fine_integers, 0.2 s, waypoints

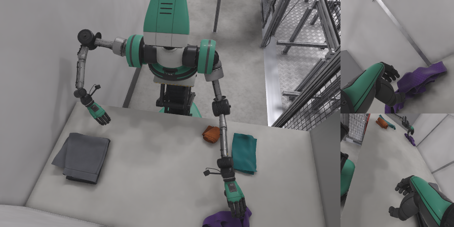R 381 -389 897, 1 1 -100, 53 85 1, 48, tips 15 16 124, 21 78 125, 4 78 125, -12 79 122, -27 81 109. L 767 422 909, 62 23 -75, -71 -25 -66, 44, tips 15 -18 124, 21 -76 125, 4 -76 125, -13 -77 122, -27 -79 109. Base. Camera 855 219 1950, -47 -16 -87, -20 98 -8
38136,-38902,89733,8603,30171,129,4770,1533,1562,12403,2084,7840,12526,400,7824,12517,-1234,7891,12174,-2716,8102,10935,76737,42168,90914,-20442,14352,-5366,4352,1482,-1752,12425,2107,-7617,12544,403,-7592,12504,-1271,-7704,12183,-2744,-7875,10898,0,0,0

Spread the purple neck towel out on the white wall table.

38124,-38896,89730,8595,30194,151,4906,1548,1546,12403,2081,7859,12527,397,7818,12521,-1234,7824,12174,-2712,8088,10936,77059,42165,90676,-20479,14356,-5304,4369,1494,-1728,12426,2103,-7623,12541,406,-7599,12500,-1268,-7710,12179,-2740,-7893,10897,36,53,-5
